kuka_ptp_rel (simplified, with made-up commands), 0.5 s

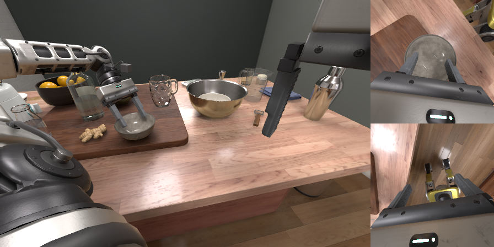R joints 131 10 -82 96 -48 98 -88, 278 29 261, 0 0 -100, 0 -100 0, 110. L joints 34 113 -47 91 -36 87 -103, 287 477 98, 7 -59 -81, -99 -12 0, 68. Torso joints 377. Camera 104 62 359, 60 58 -56, 70 -72 0

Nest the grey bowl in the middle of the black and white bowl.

L: PTP_REL {A1 0.08, A2 -0.18, A3 -1.42, A4 1.04, A5 -0.20, A6 -1.78, A7 -0.47}
L: GRIP(96.5)
